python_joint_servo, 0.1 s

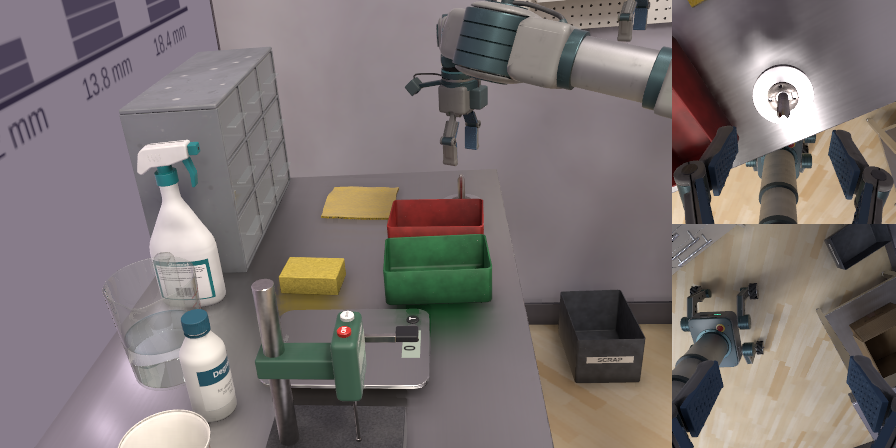R joints -10 114 22 113 115 -89 30, 374 -410 245, 0 0 -100, 0 -100 0, 96. L joints 104 10 -107 73 -73 79 -121, 551 4 115, 0 -1 -100, 0 -100 1, 74. Torso joints 399. Base. Camera 0 1061 574, 57 -69 -44, -80 -59 -10
right.servo_j([-0.172, 1.994, 0.377, 1.975, 2.014, -1.550, 0.522])
right.gripper.move(0.096)
left.servo_j([1.811, 0.174, -1.870, 1.265, -1.280, 1.383, -2.104])
left.gripper.move(0.074)
torso.move(0.399)
base.move(0.000, 0.000, 0.000)

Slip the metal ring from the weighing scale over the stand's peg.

right.servo_j([-0.172, 1.992, 0.376, 1.977, 2.011, -1.549, 0.522])
left.servo_j([1.879, 0.173, -1.853, 1.302, -1.225, 1.426, -2.074])
left.gripper.move(0.082)
torso.move(0.400)
